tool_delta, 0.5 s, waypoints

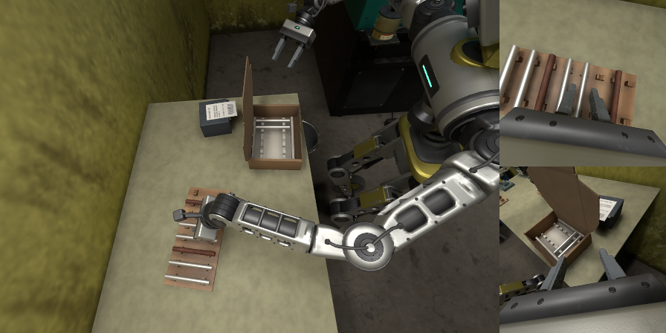R 80 542 715, -52 62 -59, -75 0 66, 60. L -203 667 171, -54 84 7, 13 0 99, 27. Base. Camera 723, -6 88 47, 100 7 0

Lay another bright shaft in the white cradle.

R500500500 L486500523500500500500 B500500500
